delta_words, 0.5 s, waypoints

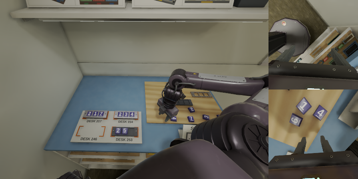R 176 579 332, -1 100 0, 51 0 -86, 44. L -208 614 5, -12 99 0, -62 -7 78, 110. Base. Head -34 46. Camera 644, 0 72 69, 100 0 0

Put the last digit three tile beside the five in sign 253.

R right 190 down 1 away 21 ccw 24 L right 0 B500500500
